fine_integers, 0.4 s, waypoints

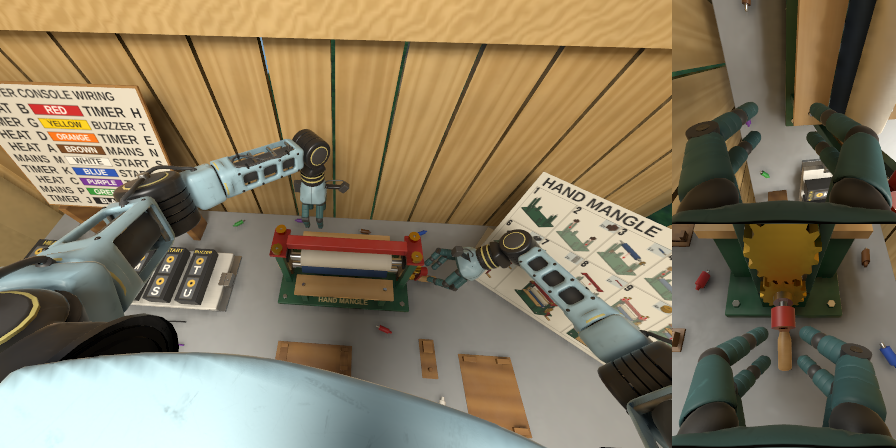R 460 -188 866, -11 64 -76, 98 18 1, 32, tips 18 -24 131, 19 24 131, -19 23 131, -19 -24 131. L 515 176 953, -11 -1 -99, -98 -17 11, 53, tips 18 35 131, 19 -35 131, -19 -35 131, -19 35 131. Base. Camera 120 17 1548, 53 13 -84, 24 -97 0
45979,-18815,86589,-16192,-19581,-6032,3153,1830,-2379,13075,1857,2394,13082,-1857,2348,13072,-1857,-2352,13056,51531,17576,95267,23378,-19741,-1122,5320,1830,3453,13146,1857,-3487,13119,-1857,-3479,13113,-1857,3468,13120,0,0,0

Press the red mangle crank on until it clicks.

45977,-19633,86576,-16015,-18986,-6475,2903,1830,-2177,13075,1857,2192,13082,-1857,2149,13073,-1857,-2316,13048,51553,17589,95263,23384,-19744,-1129,5289,1826,3430,13144,1857,-3477,13126,-1857,-3495,13103,-1857,3452,13143,-1,-2,0
